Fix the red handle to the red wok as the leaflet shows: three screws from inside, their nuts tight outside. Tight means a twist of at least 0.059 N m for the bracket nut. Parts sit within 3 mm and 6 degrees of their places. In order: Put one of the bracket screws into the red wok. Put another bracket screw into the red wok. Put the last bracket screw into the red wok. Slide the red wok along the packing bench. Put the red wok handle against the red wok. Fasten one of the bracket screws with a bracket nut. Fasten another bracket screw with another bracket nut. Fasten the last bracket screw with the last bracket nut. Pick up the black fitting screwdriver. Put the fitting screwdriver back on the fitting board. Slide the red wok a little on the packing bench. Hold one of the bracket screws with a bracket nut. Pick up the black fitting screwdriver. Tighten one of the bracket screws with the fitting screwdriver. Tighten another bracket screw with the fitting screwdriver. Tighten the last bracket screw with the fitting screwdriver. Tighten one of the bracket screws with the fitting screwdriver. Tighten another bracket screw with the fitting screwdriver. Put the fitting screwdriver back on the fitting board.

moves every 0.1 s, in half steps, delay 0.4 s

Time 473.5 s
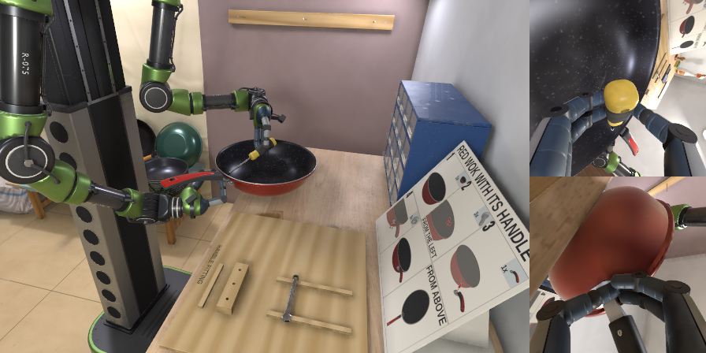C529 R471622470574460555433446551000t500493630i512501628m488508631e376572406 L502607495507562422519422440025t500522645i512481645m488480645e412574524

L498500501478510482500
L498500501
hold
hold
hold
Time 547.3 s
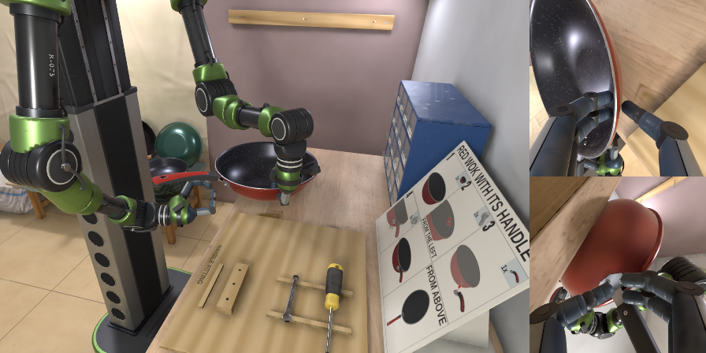C529 R464627464577460549437446556008t500487629i512512630m488512631e393572396 L511618446489579561513562423014t500515645i512484646m488485646e465568496

L503462474i500489500
L504454467
R501498502 L505458469499506498500t500502500m500497500
R504494505 L505470473499514498500
R507490505 L505480473499528494500
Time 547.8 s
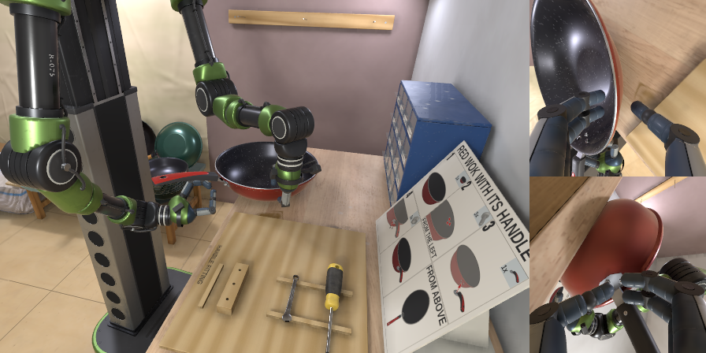C529 R464627465577460549437446556008t500487629i512512630m488512631e393572396 L511617445489579561513562423033t500526645i512476646m488476646e465567495

R508488507501500497500 L508486470500540491500
R507490505 L510486462499552489500
L512484456501560488500
L515484453501564488500
L514484451503568488500
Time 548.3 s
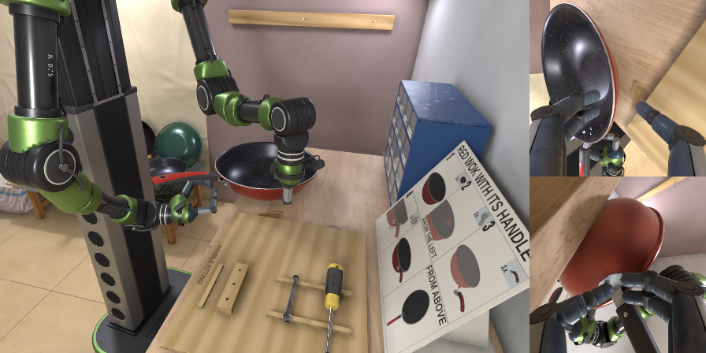C529 R464626465577460549437446556008t500487629i512512630m488512631e392572396 L513609438497579561507562421046t500532645i512469646m488469646e467564490

L516484450505568487500
L518482449504568485500
L518482449505568487500
L520482448506568486500
L520484448507568488500
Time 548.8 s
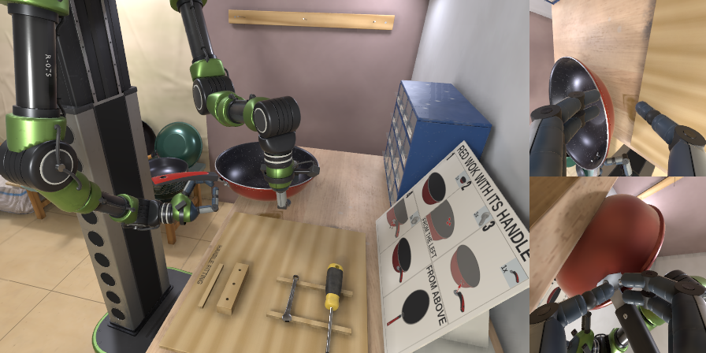C529 R465625465577459549436446555008t500487629i512512630m488512631e391572397 L517606428529577557479563425046t500532645i512469646m488469646e465563486

L520486448509568487500
L518488449509568487500
L518488449511568486500
L516488450511568486500
L516490450511568486500
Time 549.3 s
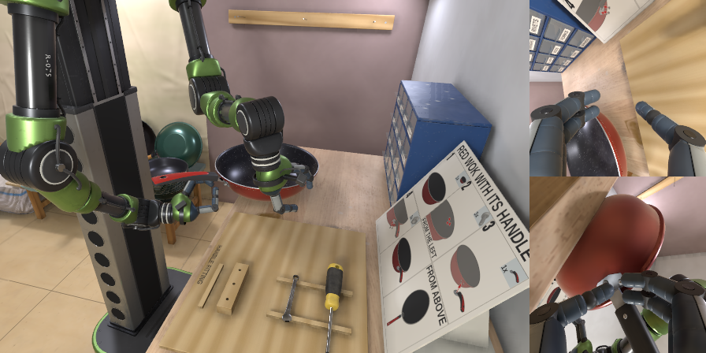C529 R465625465577459549436446555008t500487629i512512630m488512631e391572397 L522603417559571539453569445046t500532645i512469646m488469646e462563483

L516490450513568485500
L516492450513568485500
L514492451513568485500
L513494454513566485500
L511494455514566482500
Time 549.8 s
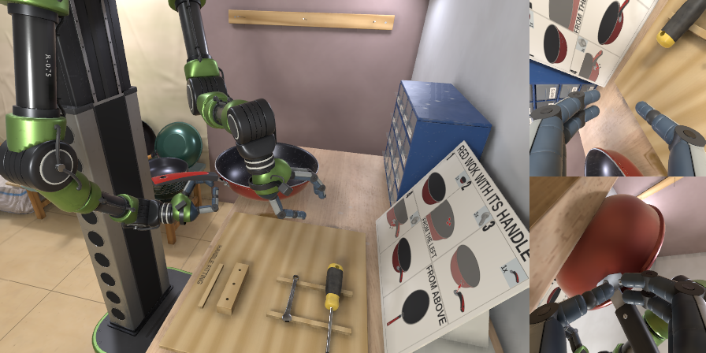C529 R465625465577459549436446555008t500487629i512512630m488512631e391572397 L525601406576563514442577473046t500532645i512469646m488469646e460563483

L510496455515566481500
L506498466513556485500
hold
L499498494
hold
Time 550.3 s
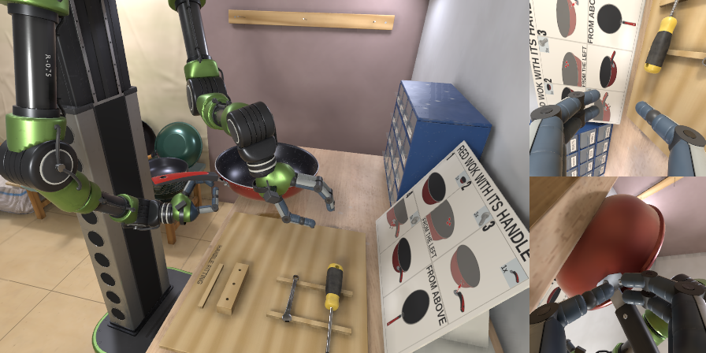C529 R465625465577459549436446555008t500487629i512512630m488512631e391572397 L529600394581554478448584511046t500532645i512469646m488469646e460563484

L498498501500502500500
hold
hold
hold
hold
